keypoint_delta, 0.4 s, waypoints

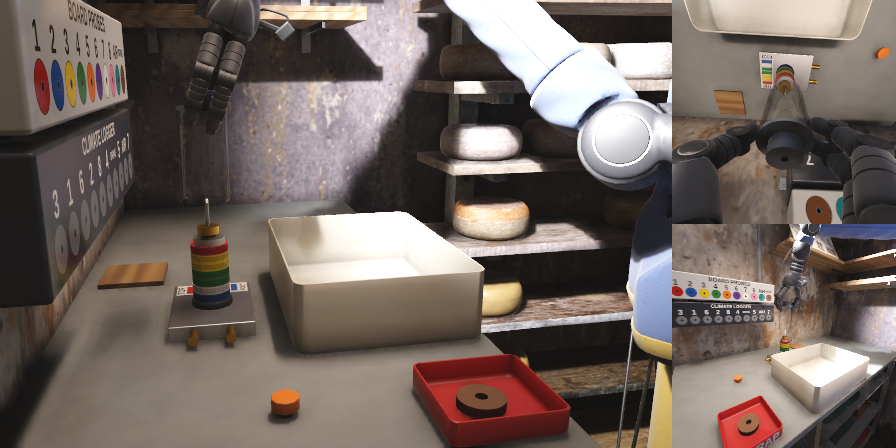R -185 55 870, -33 94 -7, 19 -1 -98, 62, tips 0 -43 176, 15 42 178, -15 42 178. Base. Camera 1222, 0 24 97, 100 1 0

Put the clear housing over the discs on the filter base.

R499604502502499489496501517t500512498i500490499m500491499 B500500500
